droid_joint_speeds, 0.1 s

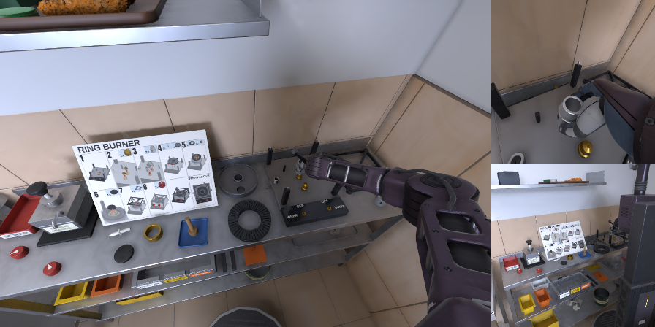R joints 74 36 -106 74 29 -46 130, 647 -189 105, 33 34 -88, 72 -70 0, 35, tips 12 14 104, 19 61 105, 5 61 105, -8 36 47, -18 35 43. Torso joints 807. Base. Camera 131 2 677, 67 4 -74, 5 -100 0

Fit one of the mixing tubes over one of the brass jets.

[-0.02, -0.03, 0.00, -0.11, 0.08, 0.06, -0.08, 0.76, 0.000, 0.000, 0.000, 0.000, 0.000, 0.000, 0.000, 0.000, 0.000, 0.000, 0.000, 0.000, 0.000, 0.000, 0.000, 0.001, 0.000, 0.000, 0.00]
